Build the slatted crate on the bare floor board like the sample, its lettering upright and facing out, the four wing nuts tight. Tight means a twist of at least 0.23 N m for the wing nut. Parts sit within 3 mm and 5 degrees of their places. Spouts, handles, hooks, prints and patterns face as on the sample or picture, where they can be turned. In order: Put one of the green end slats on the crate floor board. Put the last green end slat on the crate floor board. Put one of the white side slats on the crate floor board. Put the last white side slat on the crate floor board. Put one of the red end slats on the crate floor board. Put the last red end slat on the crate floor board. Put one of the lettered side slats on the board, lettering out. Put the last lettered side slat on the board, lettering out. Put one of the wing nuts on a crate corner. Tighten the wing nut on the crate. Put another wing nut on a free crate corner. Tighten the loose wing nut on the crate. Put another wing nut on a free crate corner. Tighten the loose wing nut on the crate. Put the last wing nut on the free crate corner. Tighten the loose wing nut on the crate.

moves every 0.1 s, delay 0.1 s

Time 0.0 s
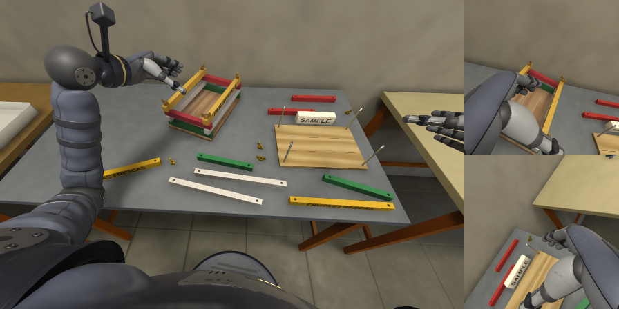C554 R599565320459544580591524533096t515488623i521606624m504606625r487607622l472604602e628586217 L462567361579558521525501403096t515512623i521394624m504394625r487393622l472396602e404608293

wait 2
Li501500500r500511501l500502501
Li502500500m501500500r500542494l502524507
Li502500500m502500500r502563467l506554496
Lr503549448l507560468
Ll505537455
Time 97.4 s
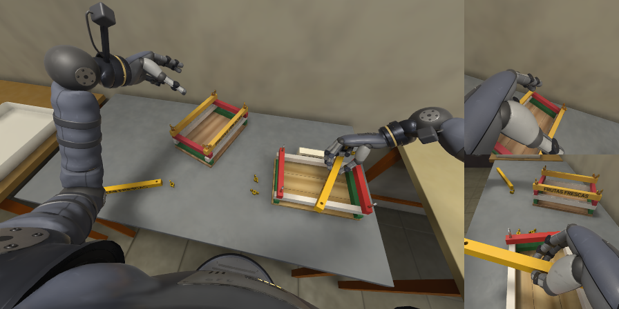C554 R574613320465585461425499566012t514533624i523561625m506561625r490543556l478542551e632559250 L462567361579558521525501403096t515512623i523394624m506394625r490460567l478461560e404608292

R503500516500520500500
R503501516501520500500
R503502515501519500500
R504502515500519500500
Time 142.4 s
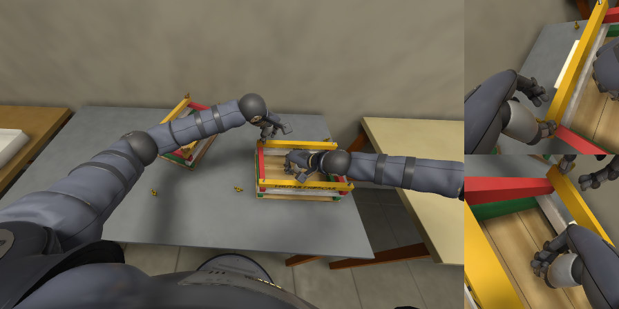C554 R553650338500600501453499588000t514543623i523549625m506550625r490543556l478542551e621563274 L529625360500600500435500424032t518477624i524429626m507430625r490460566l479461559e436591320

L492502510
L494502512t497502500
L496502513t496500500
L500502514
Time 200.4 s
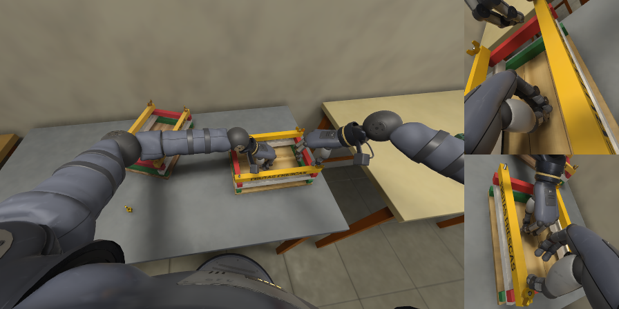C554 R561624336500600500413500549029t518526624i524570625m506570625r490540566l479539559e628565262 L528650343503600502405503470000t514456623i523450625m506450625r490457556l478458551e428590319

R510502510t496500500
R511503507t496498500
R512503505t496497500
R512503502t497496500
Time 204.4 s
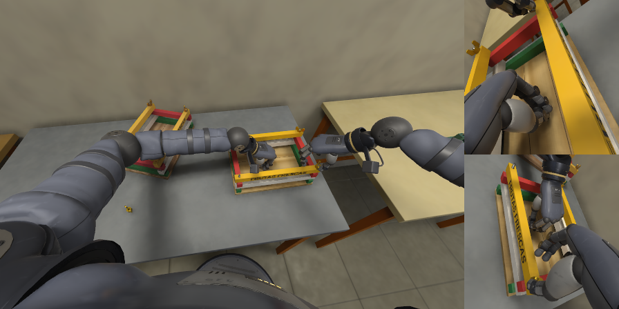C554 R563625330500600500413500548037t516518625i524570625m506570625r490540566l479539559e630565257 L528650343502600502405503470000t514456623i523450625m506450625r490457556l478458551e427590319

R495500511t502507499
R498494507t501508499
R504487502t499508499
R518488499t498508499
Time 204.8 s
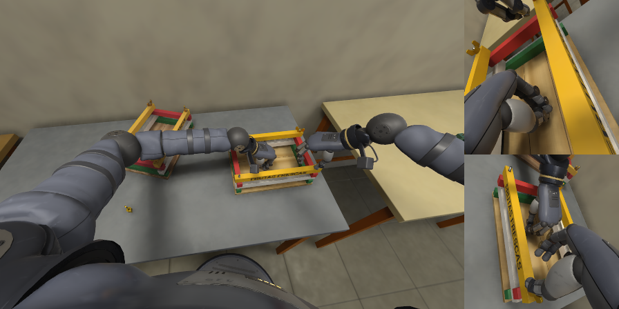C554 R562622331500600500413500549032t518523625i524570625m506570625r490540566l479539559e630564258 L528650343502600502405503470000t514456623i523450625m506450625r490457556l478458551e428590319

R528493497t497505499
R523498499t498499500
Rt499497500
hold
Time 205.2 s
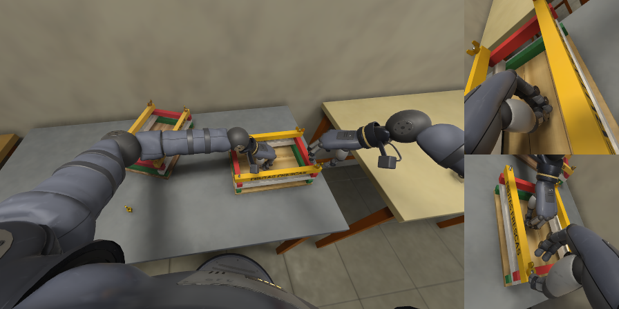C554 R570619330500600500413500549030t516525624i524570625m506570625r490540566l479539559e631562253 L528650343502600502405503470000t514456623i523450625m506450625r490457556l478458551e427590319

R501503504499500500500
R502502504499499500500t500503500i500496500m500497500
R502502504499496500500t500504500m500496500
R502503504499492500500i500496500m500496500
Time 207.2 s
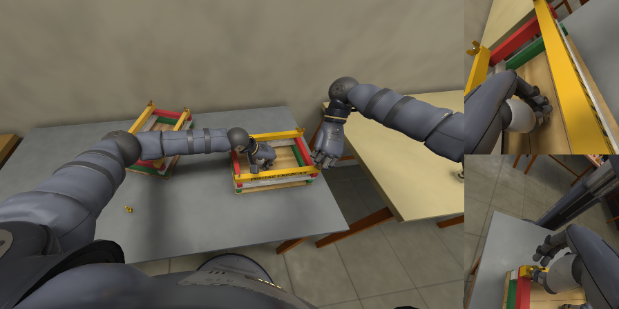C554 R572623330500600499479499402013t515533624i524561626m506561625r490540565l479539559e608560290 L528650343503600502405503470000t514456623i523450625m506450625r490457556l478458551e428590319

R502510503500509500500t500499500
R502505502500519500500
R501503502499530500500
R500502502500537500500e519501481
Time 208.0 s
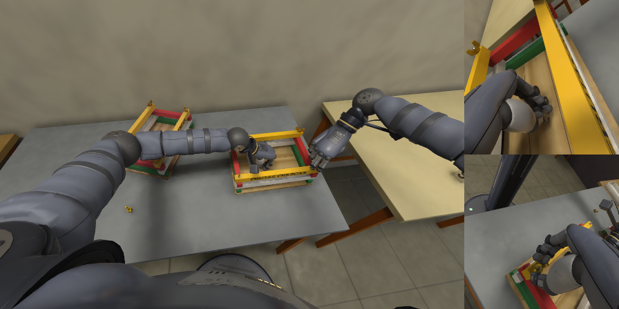C554 R571625330500600500412500452016t514531625i524561625m507563626r490540566l479539560e620563275 L528650343502600502405503470000t514456623i523450625m506450625r490457556l478458551e427590319

R500502504499541500500t502502500
R500502504499542501500m500497499
R500502505500542500500m499497499e517495469
R500502505500541500500t503503499m499496499e515491471
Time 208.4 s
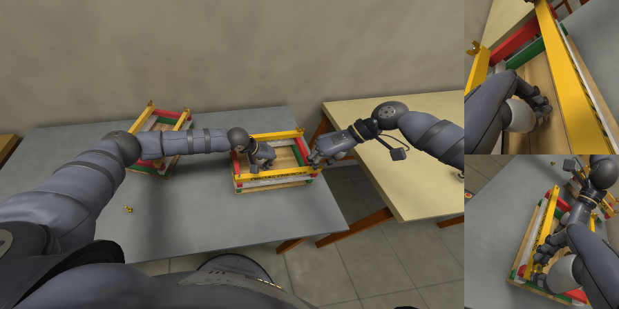C554 R570625329501600499401501511016t514530625i524561625m507563626r490540566l479539560e628563262 L528650343502600502405503470000t514456623i523450625m506450625r490457556l478458551e427590319

R500502505500541500500t503504499e512490475
R500503506500541500500e510490478
R500502506500539500500t504505499m499495498
R501502506500537500500t505506499
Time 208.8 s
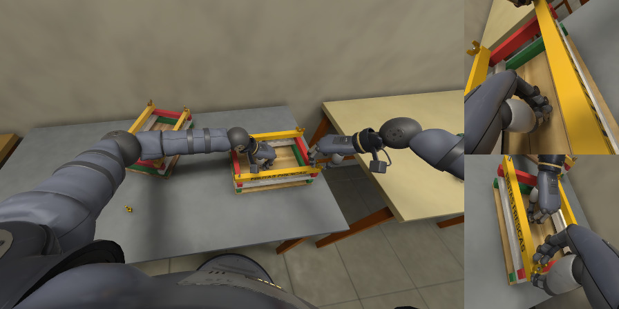C554 R569625330501600499423501564017t512529625i524561625m507563626r490540566l479539560e632558254 L528650343503600502405503470000t514456623i523450625m506450625r490457556l478458551e428590319

R501503506500536500500m498495498e502507491
R501503505500537500500t506507498e500518493
R502503506500539500500e498521498
R503502506500542500500t508509498m499495498e495517507
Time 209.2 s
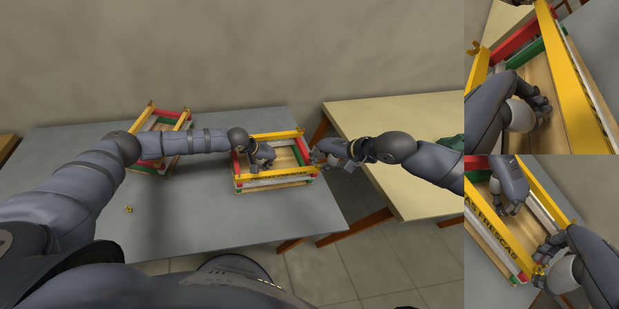C554 R569625330500600499465501594018t511529624i524561625m506563626r490540566l479539560e632564251 L528650343503600502405503470000t514456623i523450625m506450625r490457556l478458551e428590319

R503502507500540500500t510509498m499494497e493513514
R503502506500532500500t511510498m499493497e492510516
R503502505500522500500t512511498
R503502505499512500500t508509499i500499500m499495499r500500499
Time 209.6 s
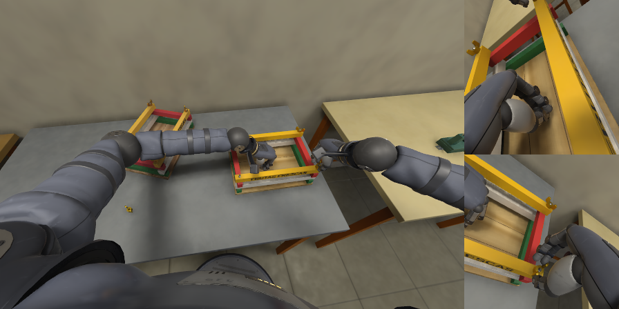C554 R569625331500600500510500600018t510529624i524561625m507563626r490540566l479539560e630568256 L529650343503600502405503470000t514456623i523450625m506450625r490457556l478458551e428590319

R503502504499498500500m499496498
R503502503499482500500t507504499i500503500m499500499
R503502503499471500500t506498499i500507500m500505499
R503502503500467500500t504495500i500508500m500506500
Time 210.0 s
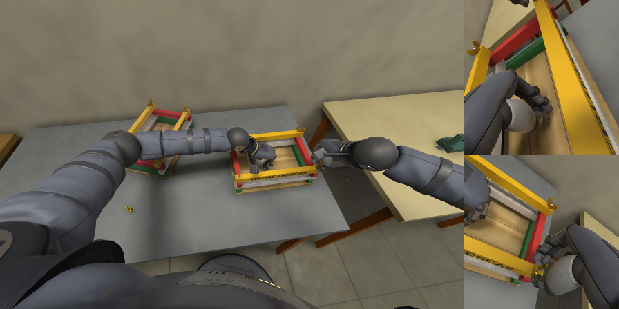C554 R569625331500600499489501599020t513529624i524564625m506564625r490540566l479539560e631566253 L528650343503600502405503470000t514456623i523450625m506450625r490457556l478458551e428590319

R501500502500470501500t502495500m500506500r500500501
R501495503500478501500m500503500
R501491503500485501500t500499500m500501500
R502490503500490501500
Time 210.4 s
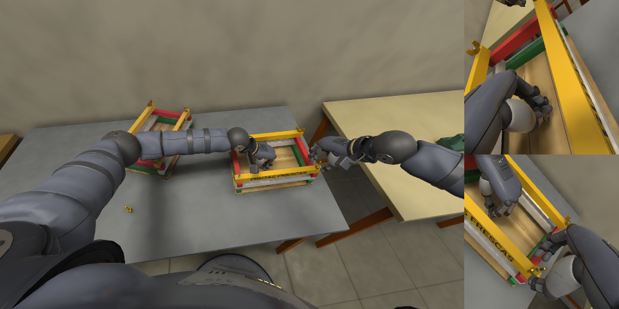C554 R569622330500600500456500590030t515524624i524569625m506570625r490540566l479539560e633563250 L528650343503600502405503470000t514456623i523450625m506450625r490457556l478458551e428590319

R502492503500494500500
hold
hold
R501502503499500501500
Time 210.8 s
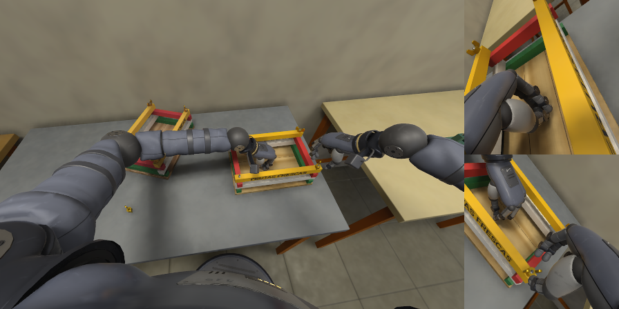C554 R569620330500600500451500587030t515524624i524569625m506570625r490540566l479539560e633562249 L528650343503600502405503470000t514456623i523450625m506450625r490457556l478458551e428590319

hold
hold
L498506499499500501500t502490496i499505498m500504497
L500490499500500500500t502501499i500497500m501496499r500500503l501501503
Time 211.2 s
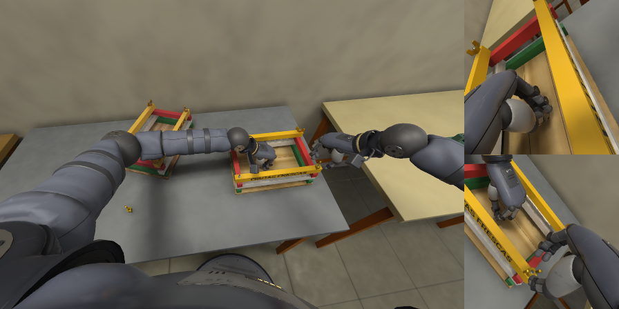C554 R569620330500600500451500587030t515524624i524569625m506570625r490540566l479539560e633562249 L528650342502600501405502470000t514456623i523450625m506449625r490457556l478458551e427590319

L501473500t501514501i502484502m501486500r501503505l501503505
L501459500t500519502i502483501m500483501r500502508l501502507
R499499498 L499454499t500517501i500486500
L500452499i499494499r500500504l500500504e497475510
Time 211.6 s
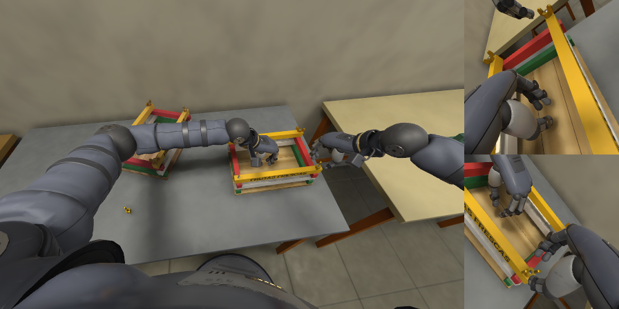C554 R569620330499600500451500587030t515524624i524569625m506570625r490540566l479539560e632562248 L528635342503600502405503470024t515473625i525433626m506433625r490459564l479461558e425584320

Re500496501 L500451500m500498500r500500502e498473510
L500452501t500501500e500473509
L500455500e501477507
L500461499
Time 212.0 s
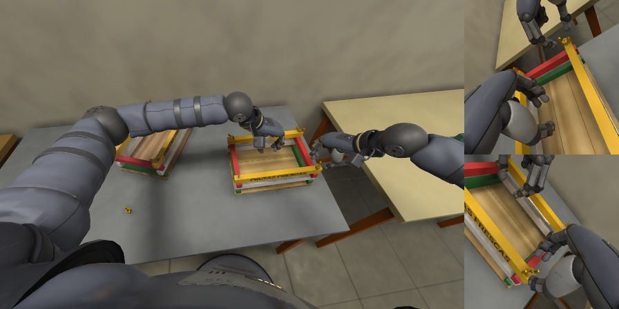C554 R569620330499600499451500587030t515524624i524569625m506570625r490540566l479539560e632561248 L528615342503600502405503470030t515476624i524431625m506431625r490459566l478461560e424573324

L500472499
L500483500
L500492501
L500498500
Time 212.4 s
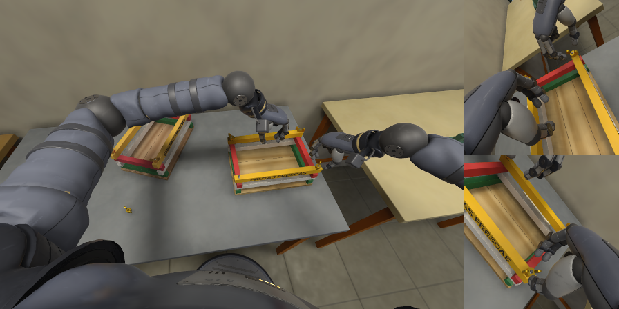C554 R569620330499600499451500587030t515524624i524569625m506570625r490540566l479539560e632561248 L528606342503600502405503470030t515476624i524431625m506431625r490459566l478461560e424569325

hold
hold
hold
hold
L500501501
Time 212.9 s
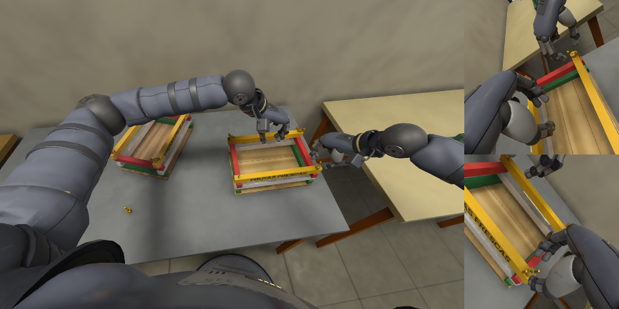C554 R569620330499600499451500587030t515524624i524569625m506570625r490540566l479539560e632561248 L528606341503600502405503470030t515476624i524431625m506431625r490459566l478461560e425569325

hold
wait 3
L500500499
L500499497499500499500
L500498496498501497500e499507498
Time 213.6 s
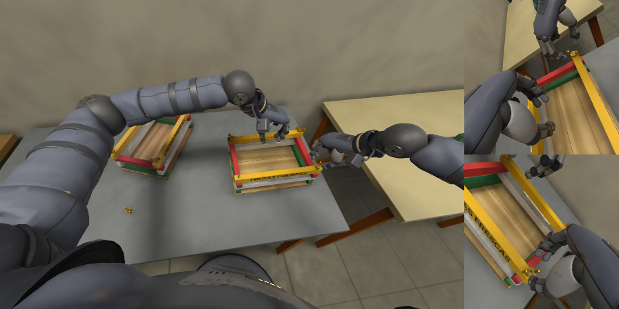C554 R569620330499600499451500587030t515524624i524569625m506570625r490540566l479539560e632561248 L528606341503600502405503470030t515476624i524431625m506431625r490459566l478461560e424569325

L500496495497501496500e498514496
L500495493497501496500e498517495
L500494492496501495500e497518494
L498493492495501494500e495521492
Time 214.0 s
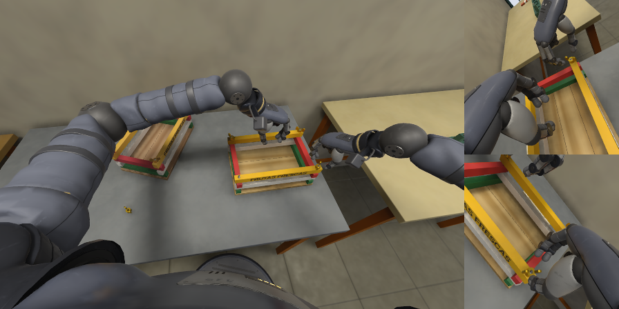C554 R569620330499600499451500587030t515524624i524569625m506570625r490540566l479539560e632561248 L528605339508600497405507471030t515476624i524431625m506431625r490459566l478461560e423576323

L496492493495500493500e495523490
L494492494495500492500e494525488
L491491495495499491500e493527486
L488491496495499491500e492529484
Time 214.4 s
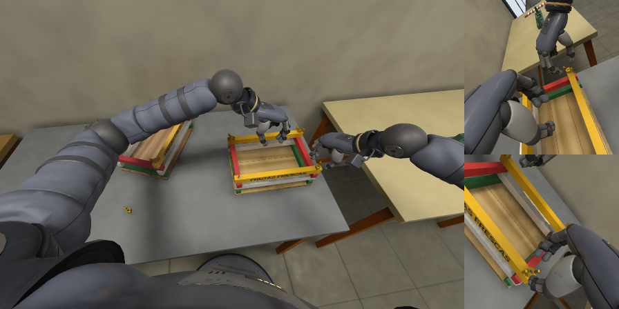C554 R569620330499600499451500587030t515524624i524569625m506570625r490540566l479539560e632561248 L527601336519598490406516470030t515476624i524431625m506431625r490459566l478461560e421586318

L484492498495498491500e491530481
L479493500494497491500e490530477
L474494501495497491500e489530474
L470497502496496492500e488530472
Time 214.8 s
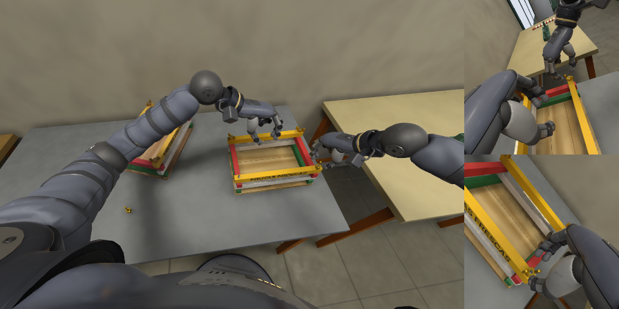C554 R569620330499600499451500587030t515524624i524569625m506570625r490540566l479539560e632561248 L520597335533593483410526465030t515476624i524431625m506431625r490459566l478461560e416599308

L465499503496494492500e488529469
L460501504497493493500e487527466
L456505504497492494500e486525463
L452508502498492495500e485522461
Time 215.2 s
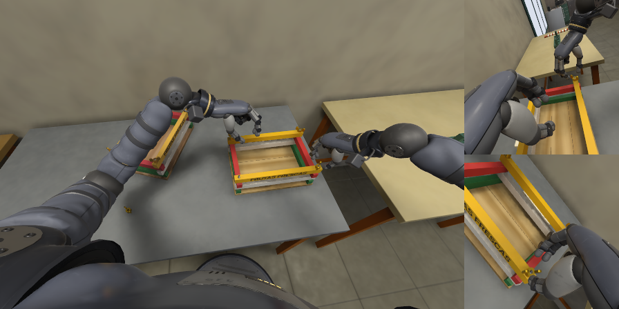C554 R569620330499600499451500587030t515524624i524569625m506570625r490540566l479539560e632561248 L505597336545588483417534456030t515476624i524431625m506431625r490459566l478461560e410611294

L448510500499491497500e484519459
L445511498499490499500e484516458
L444513495499490501500e484512457
L443514491500490502500e484509456
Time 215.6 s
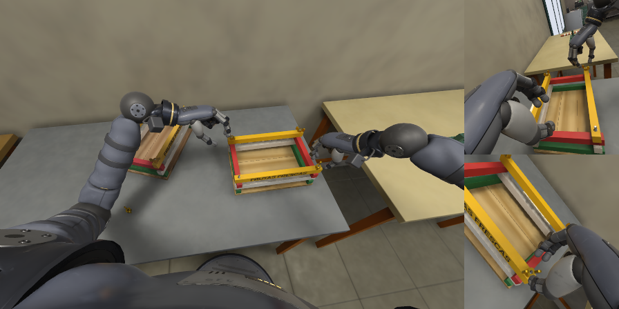C554 R569620330499600499451500587030t515524624i524569625m506570625r490540566l479539560e632561248 L482601336551585488426537444030t515476624i524431625m506431625r490459566l478461560e404618275

L442514488500490504500e484505456
L442513484500491506500e484502457
L444511481500492508500e484498458
L447510479500492509500e484495459
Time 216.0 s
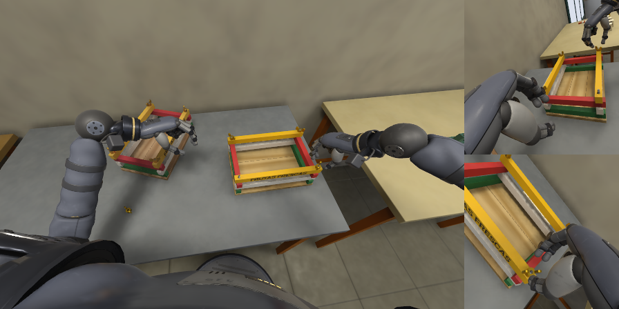C554 R569620330499600499451500587030t515524624i524569625m506570625r490540566l479539560e632561248 L457607331547588496432533434030t515476624i524431625m506431625r490459566l478461560e397619256

L449508477500492510500
L452505476500493511500
L456503475500494511500
L460501475499495511500e487486468
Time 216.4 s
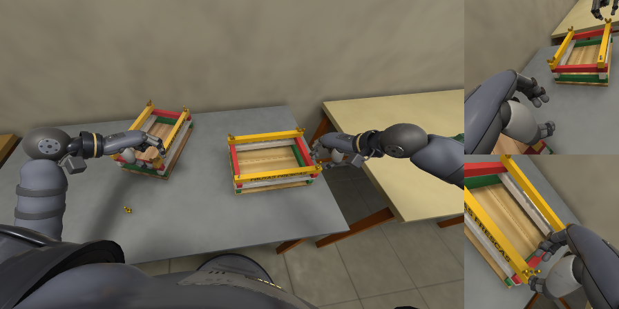C554 R569620330499600499451500587030t515524624i524569625m506570625r490540566l479539560e632561248 L435610321534594501436524426030t515476624i524431625m506431625r490459566l478461560e392616240

L464499476499496511500e486483471
L468498478499497511500e488483474
L472497479499498511500e490484477
L475496480499498510500e492484480
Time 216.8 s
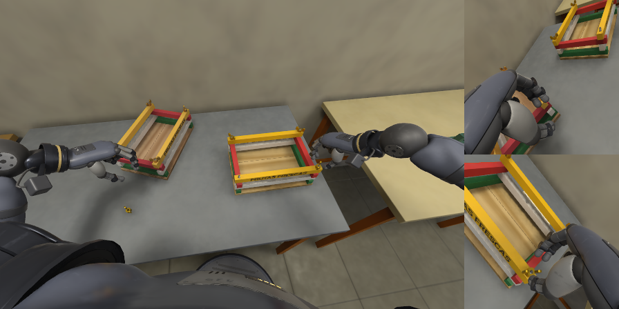C554 R569620330499600499451500587030t515524624i524569625m506570625r490540566l479539560e632561248 L420609311519598502438513423030t515476624i524431625m506431625r490459566l478461560e387609228

L479495483499499509500e493486483
L482496485499499508500e494488486
L486496487499499507500e495489489
L489496490499499506500e496491491
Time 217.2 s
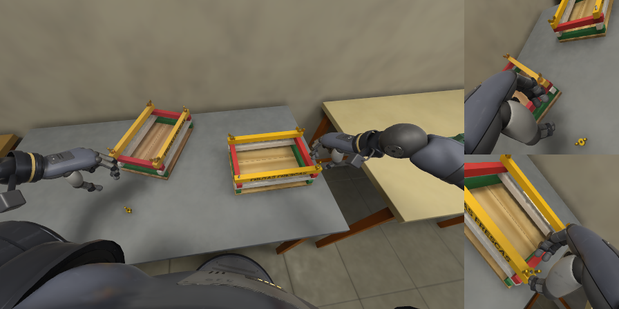C554 R569620330499600499451500587030t515524624i524569625m506570625r490540566l479539560e632561248 L410608304506600501439504421030t515476624i524431625m506431625r490459566l478461560e384604221

L492497493499500504500e496492494
L495499496499500503500
L498499498
hold
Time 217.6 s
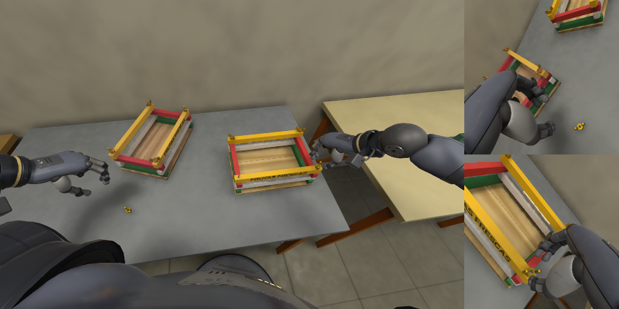C554 R569620330499600499451500587030t515524624i524569625m506570625r490540566l479539560e632561248 L407606301500600500439500421030t515476624i524431625m506431625r490459566l478461560e383602219

L500500500
hold
hold
L500506500
L500514500
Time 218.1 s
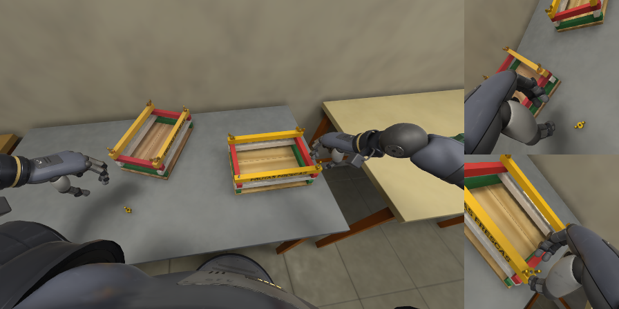C554 R569620330499600499451500587030t515524624i524569625m506570625r490540566l479539560e632561248 L407607301500600500439500421030t515476624i524431625m506431625r490459566l478461560e384602219

L500527500
L500538500
L500546499
L500549499
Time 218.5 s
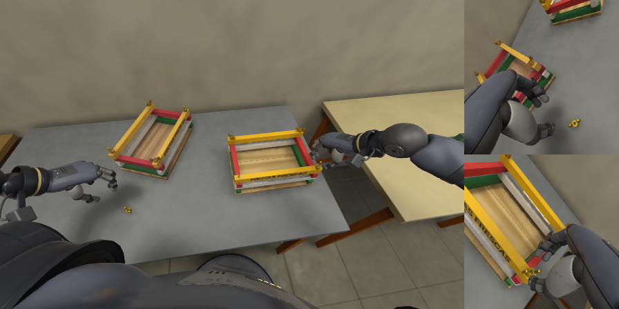C554 R569620330499600499451500587030t515524624i524569625m506570625r490540566l479539560e632561248 L407622301500600500439500421030t515476624i524431625m506431625r490459566l478461560e391606212

L500548500
L500543500
L500531500
L500519500
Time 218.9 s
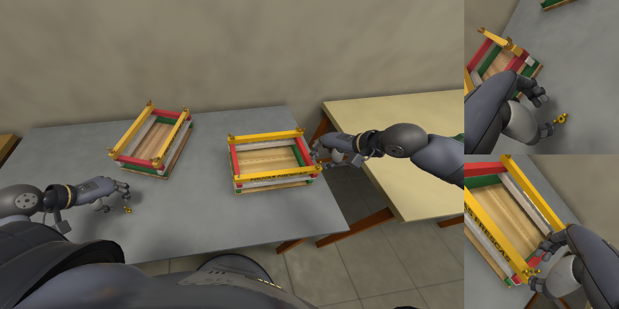C554 R569620330499600499451500587030t515524624i524569625m506570625r490540566l479539560e632561248 L407640301500600500439500421030t515476624i524431625m506431625r490459566l478461560e398609208

L500508500
hold
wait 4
L500499500
hold
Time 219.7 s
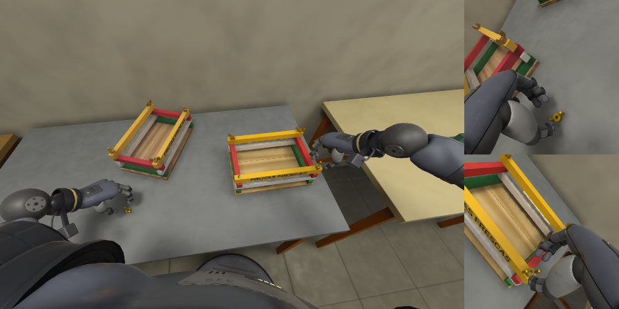C554 R569620330499600499451500587030t515524624i524569625m506570625r490540566l479539560e632561248 L407642301500600500439500421030t515476624i524431625m506431625r490459566l478461560e399610208

hold
hold
L499506500500501499500
L499513500
L500519501
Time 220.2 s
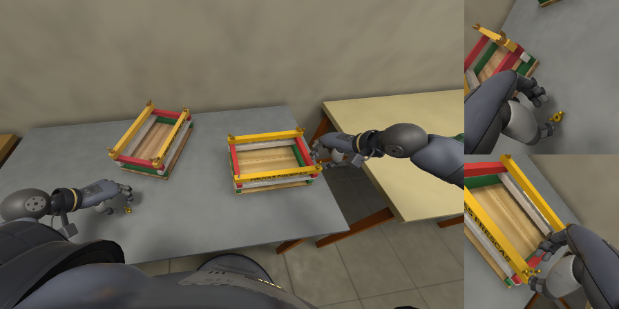C554 R569620330499600499451500587030t515524624i524569625m506570625r490540566l479539560e632561248 L407644301501600500438500421030t515476624i524431625m506431625r490459566l478461560e399610207

L500521501
L500519500
L500515499
L500508500
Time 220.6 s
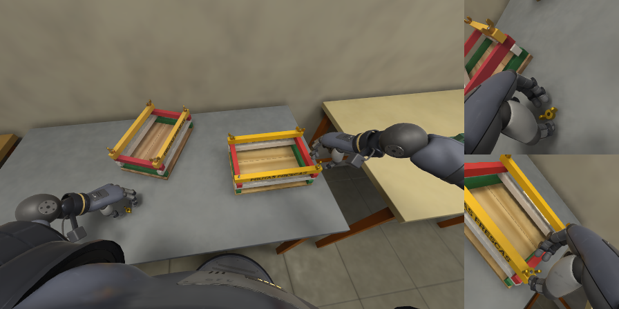C554 R569620330499600499451500587030t515524624i524569625m506570625r490540566l479539560e632561248 L407652301501600500438500421030t515476624i524431625m506431625r490459566l478461560e402611207

hold
L500501500
Lt500496500i500504500m500504500
Lt500495500i500505500m500505500
